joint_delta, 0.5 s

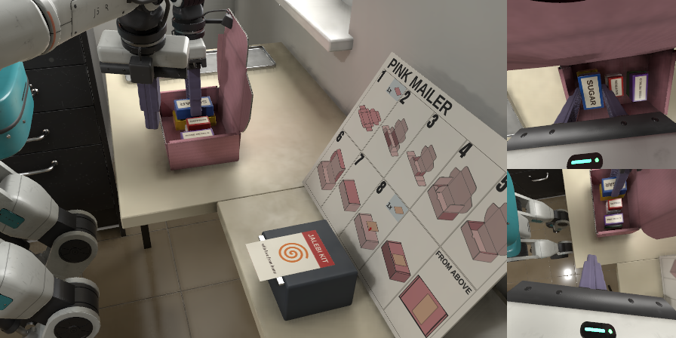R joints 134 62 -123 121 120 -74 -24, 370 -211 172, 0 28 -96, 96 -26 -7, 0. L joints 84 16 -84 85 84 -94 68, 479 38 56, 0 0 -100, -1 -100 0, 49. Torso joints 263. Base. Camera 337 -970 607, 22 78 -59, 96 -27 1

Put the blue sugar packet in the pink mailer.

R497501497502495505500500 L495500491499496511499515 T504 B500500500
